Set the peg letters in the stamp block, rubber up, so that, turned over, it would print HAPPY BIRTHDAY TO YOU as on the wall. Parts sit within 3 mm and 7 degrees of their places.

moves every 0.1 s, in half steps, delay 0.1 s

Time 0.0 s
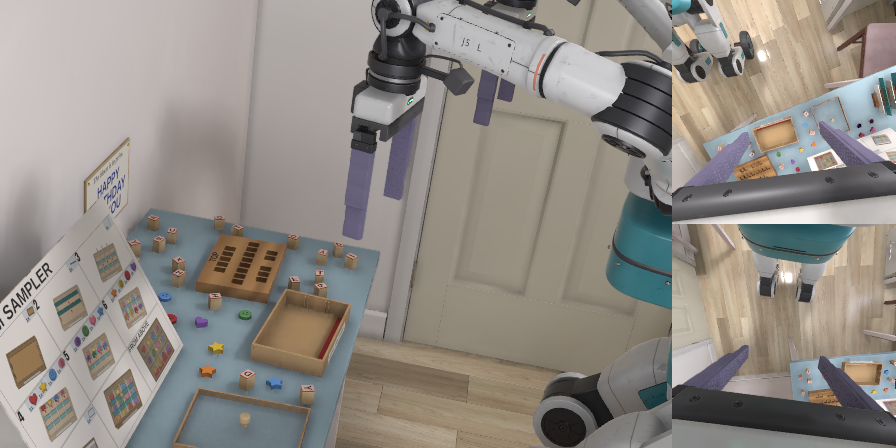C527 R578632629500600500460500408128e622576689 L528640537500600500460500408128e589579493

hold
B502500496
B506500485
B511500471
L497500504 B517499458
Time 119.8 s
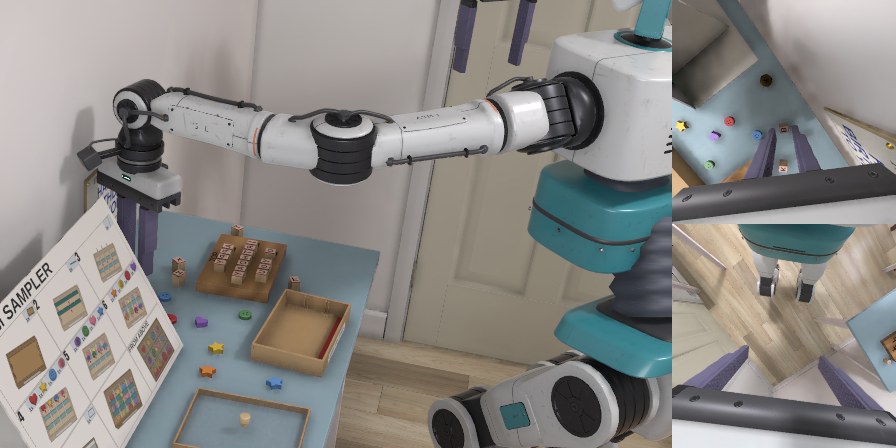C527 R583632687500600500420500441128e651576717 L445697582500600500420500559029e516626557

L500518500500502500471
L500510500
hold
L500500500
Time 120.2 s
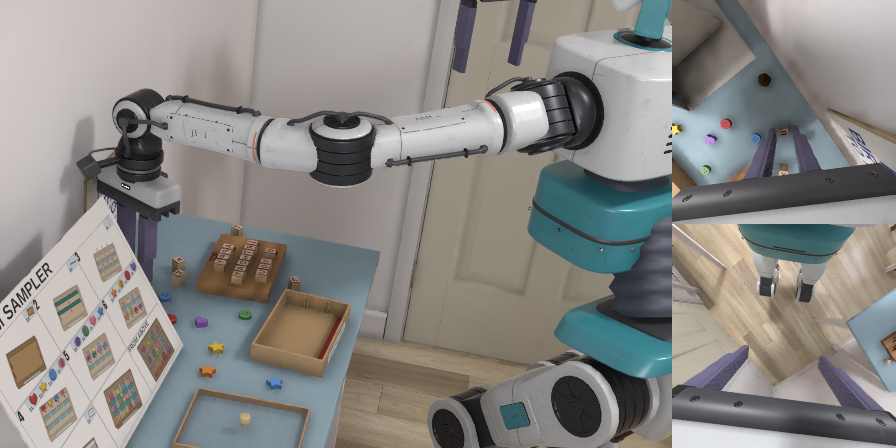C527 R583632687500600500420500441128e651576717 L445699582500600500420500560016e516627557

hold
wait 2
L500490500
L501478502
L504458505500498500500
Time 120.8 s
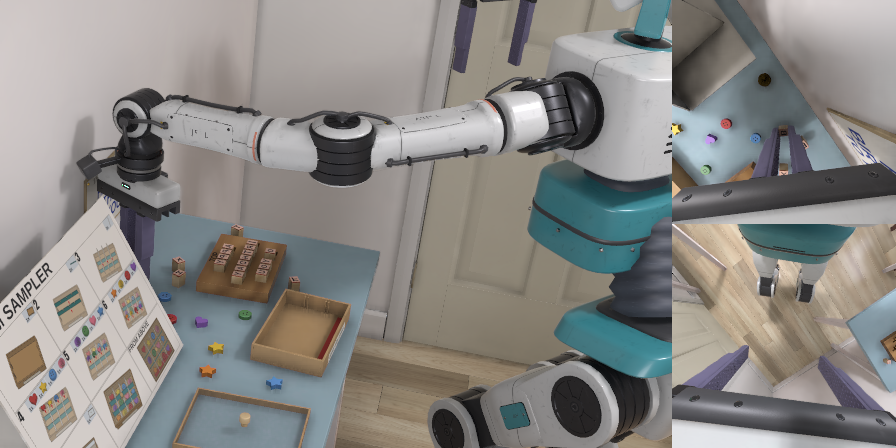C527 R583632687500600500420500441128e651576717 L445698582500600500420500560016e516626557

L511446510500494500500
L534454528500488500500
L559476549499480498500
L581492567499472498500
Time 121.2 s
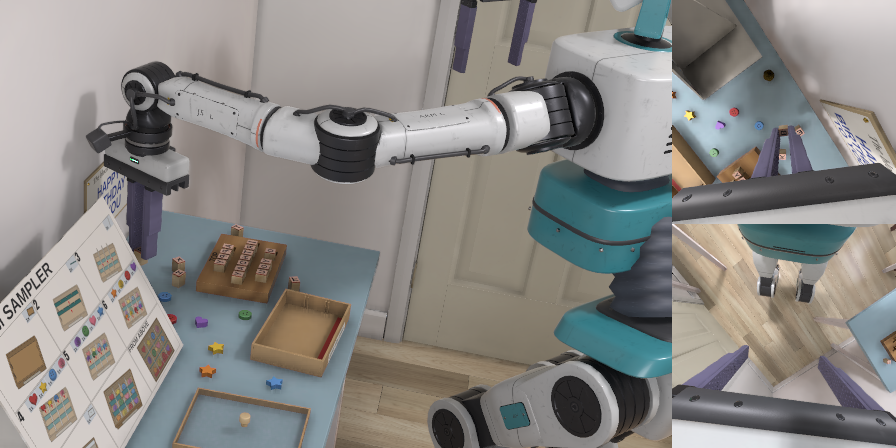C527 R583632687500600500420500441128e651576717 L451688586499600500416499554016e519622551

L596498580501468497500
L603500586501466497500
L603502586501464497500
L595502578502466499500
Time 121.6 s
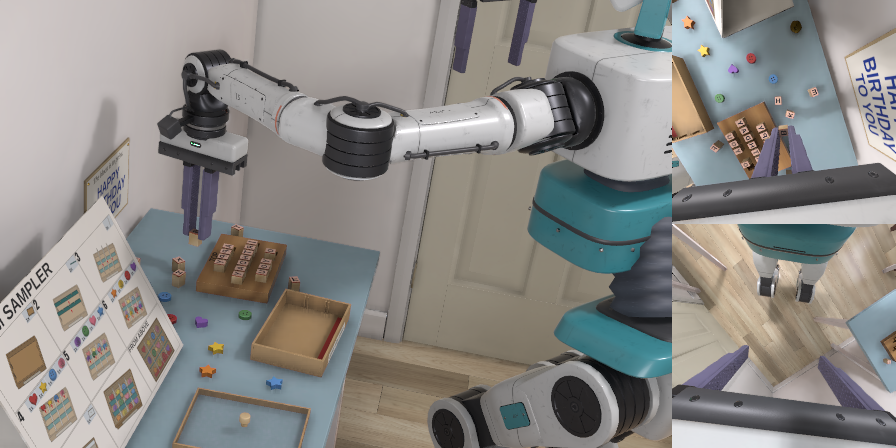C527 R583632687500600500420500441128e651576717 L471687604499600499405499532016e521619547

L582502569503472496500
L557502550503480496500
L532504529501488497500
L515512513
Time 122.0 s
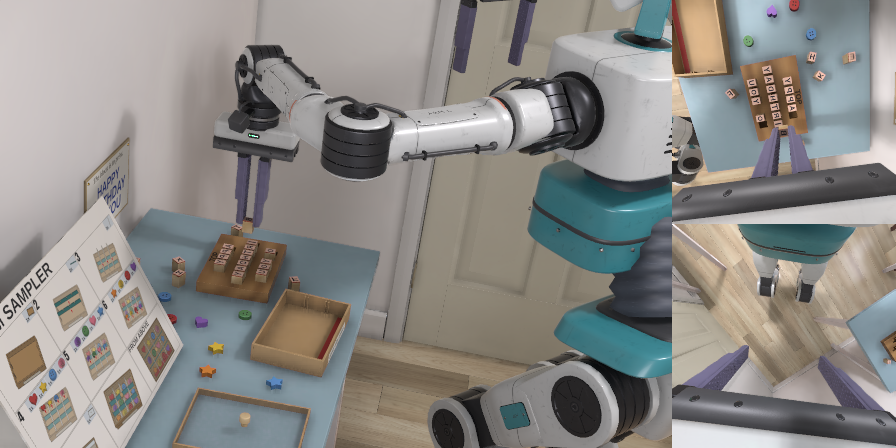C527 R583632687500600500420500441128e651576717 L487688616500600500401500514016e520621549

L504522505
L501524502
L500520500
hold
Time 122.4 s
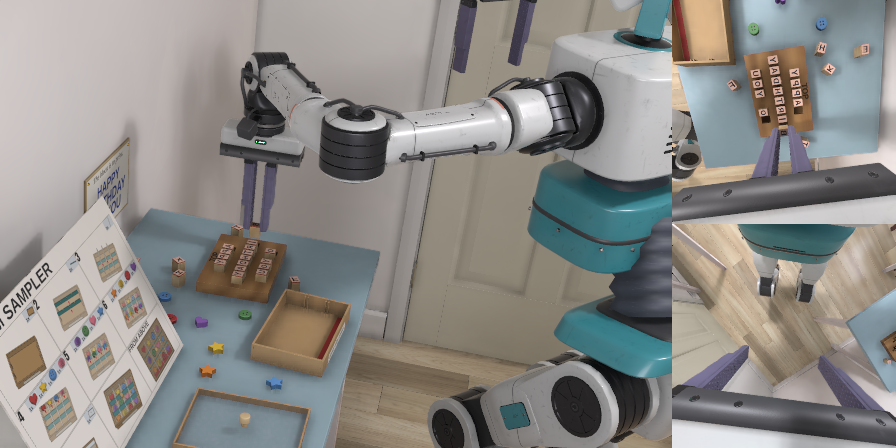C527 R583632687500600500420500441128e651576717 L488692618500600500401500513016e520621550

hold
hold
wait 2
L500506500
L500512500
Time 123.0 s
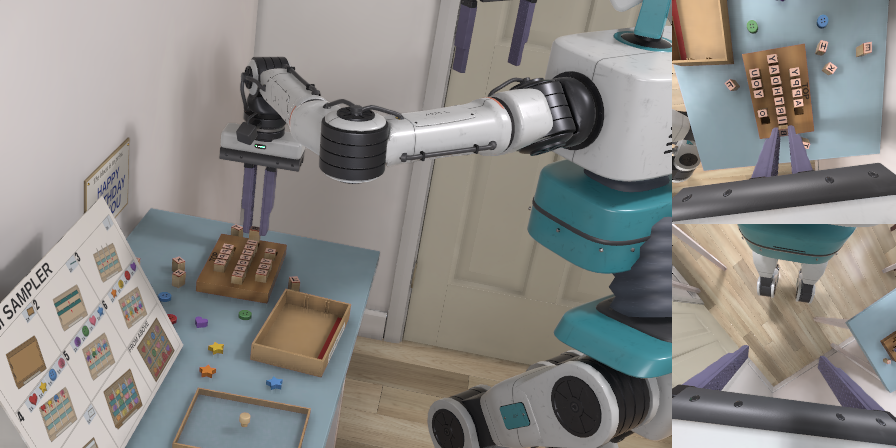C527 R583632687500600500420500441128e651576717 L488693617500600500401500513016e520621549

L500518500
L500522500
L502526499
L505538497
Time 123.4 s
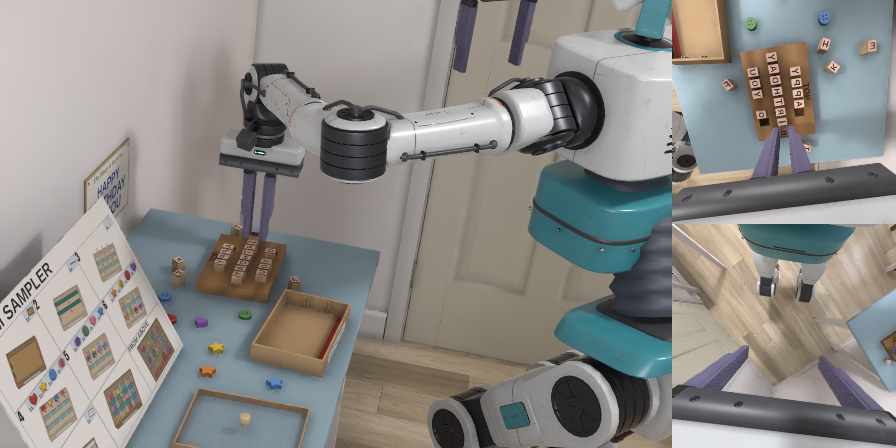C527 R583632687500600500420500441128e651576717 L488696617500600500401500513016e520622550

L505536497
L505534497499500498500
hold
hold
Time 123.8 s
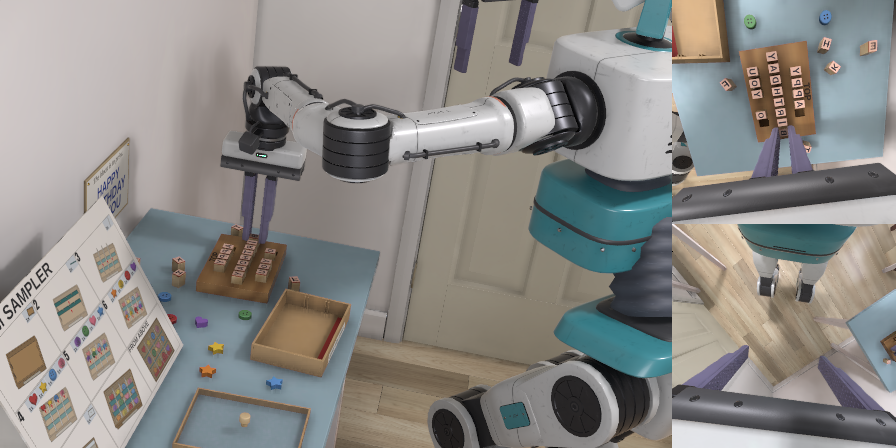C527 R583632687500600500420500441128e651576717 L488696617498600501401498512016e520621549

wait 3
L507538497
L507542497
hold
hold
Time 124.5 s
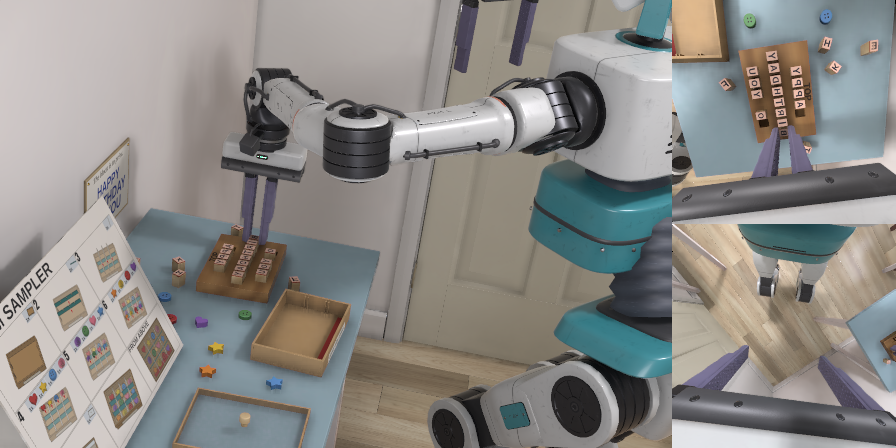C527 R584632687500600500420500441128e651576717 L488697617498600501401498512016e520621549

L507538497
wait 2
L504520498
L502504499499500494510
L502502499500500496507
hold
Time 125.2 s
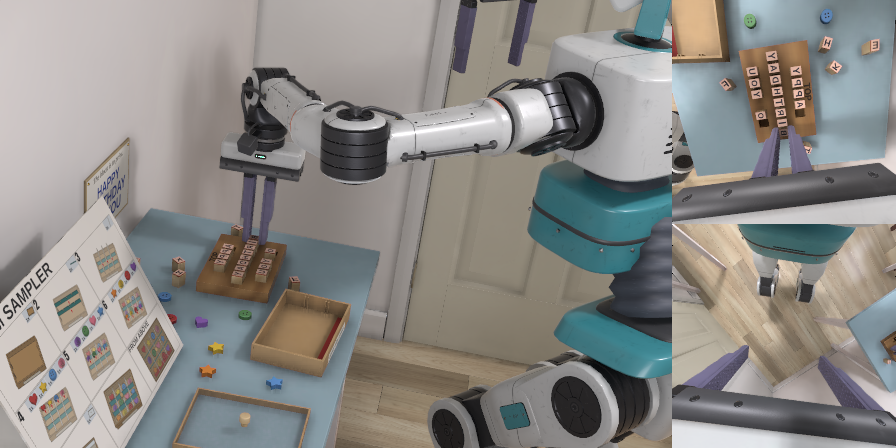C527 R583632687500600500420500441128e651576717 L488697617500600500401500512016e520622549

hold
L500498500
L500490500
L499480503500502500500
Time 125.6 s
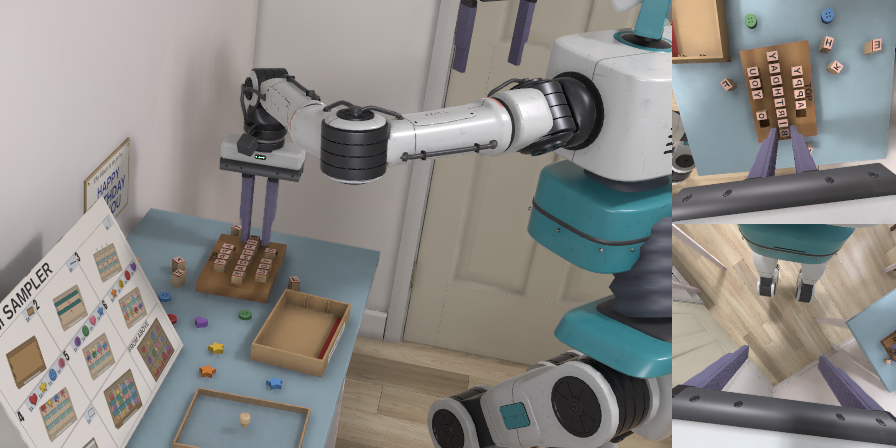C527 R583632687500600500420500441128e651576717 L488695617500600500401500512023e520621549

L492468511500510500500
L484464523500522500506
L474476539498540501500
L468492549498552501500e474532557
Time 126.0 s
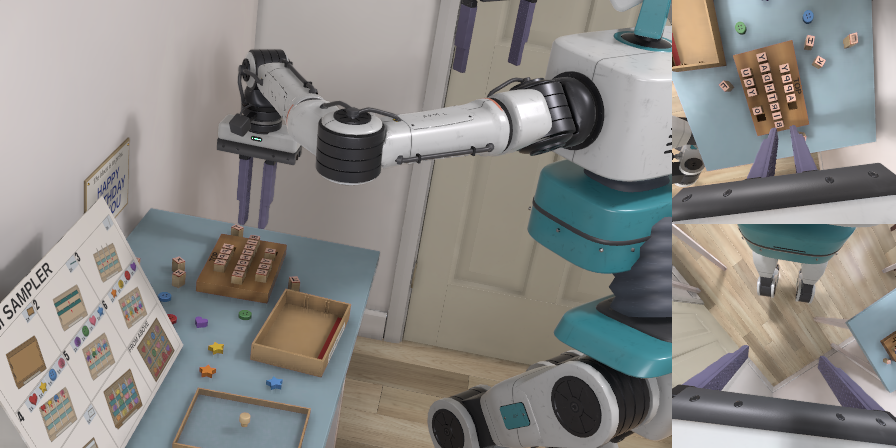C527 R583632687500600500420500441128e651576717 L485689622500600500405500530023e517625554

L471502545500544500500
L478504533500532500500
L490516516501518502500
L498526505
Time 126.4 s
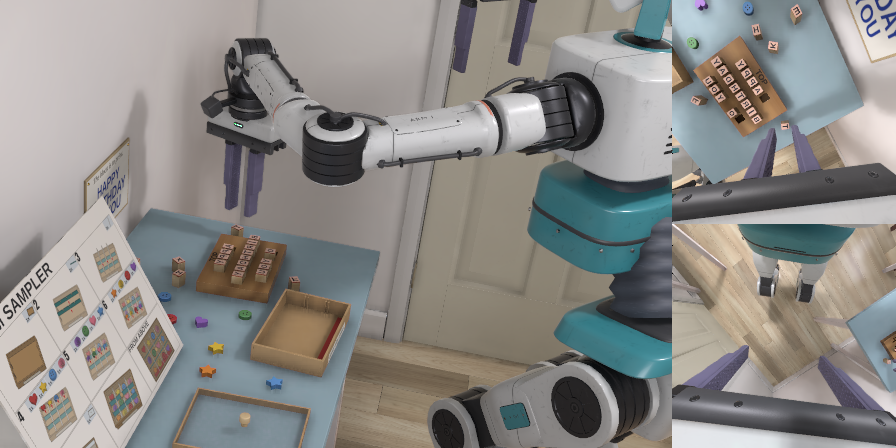C527 R583632687500600500420500441128e651576717 L480691630500600500415500553029e514629563

L500526500
L498520501
hold
L499504498
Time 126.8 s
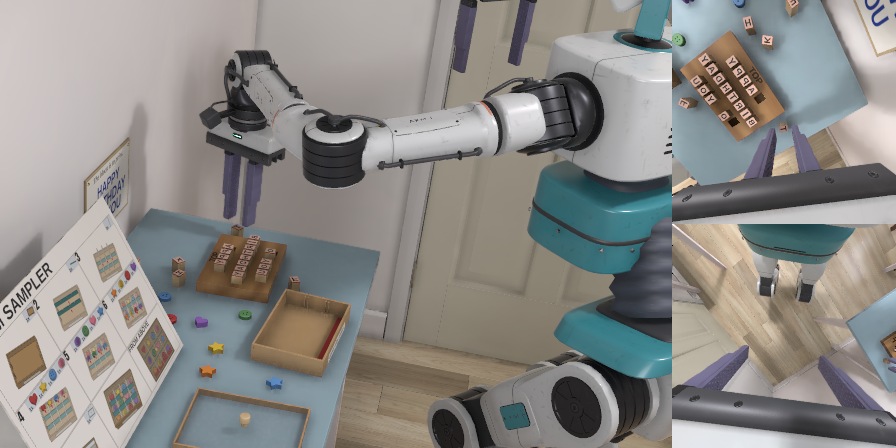C527 R583632687500600500420500441128e651576717 L480695630500600500415500553029e514630563

hold
L502500499
hold
L500502500
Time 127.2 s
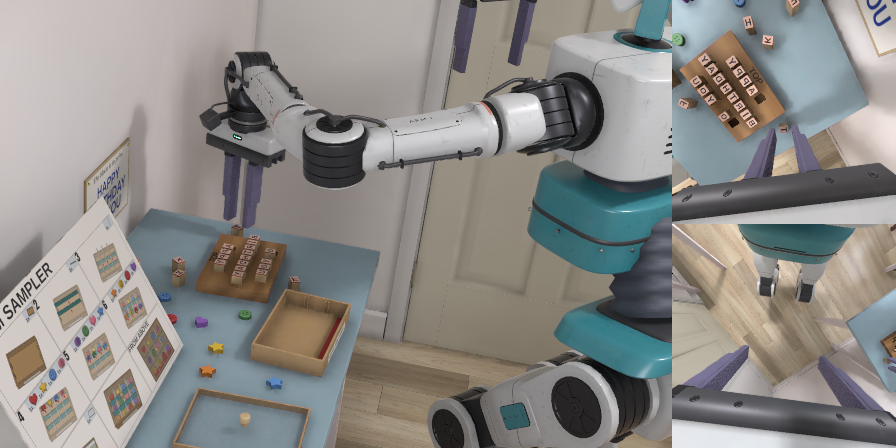C527 R583632687500600500420500441128e651576717 L480695630500600500415500553029e514630562

L500508500
L500516500
L500520500
L500518500500500500471
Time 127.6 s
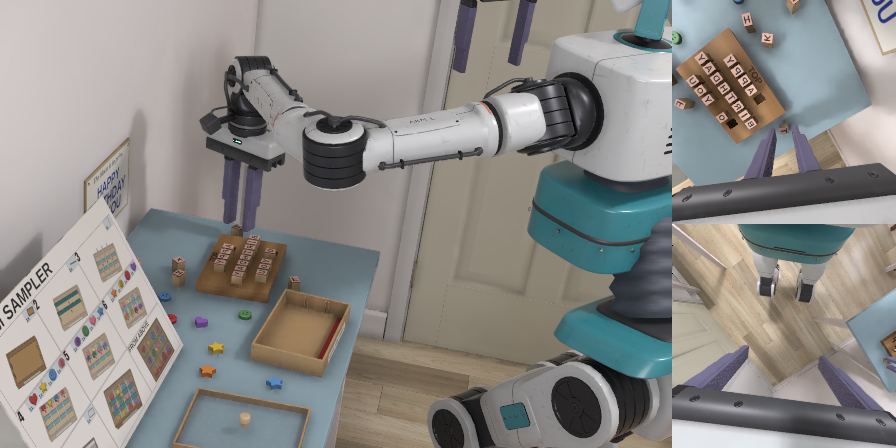C527 R583632687500600500420500441128e651576717 L480698629500600500415500553029e514630562

L500510500
hold
hold
L500500500
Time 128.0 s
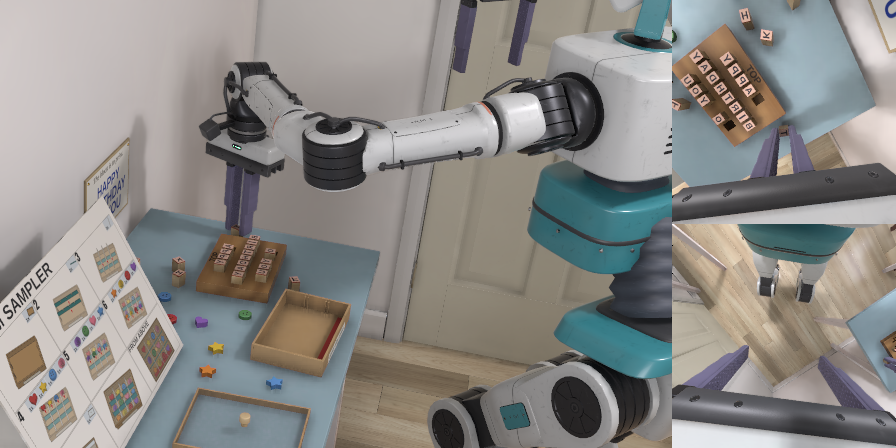C527 R583632687500600500420500441128e651576717 L480699629500600500415500553016e514631562

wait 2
L500492500
L502480499
L505460496500496500500
L510446489499490498500
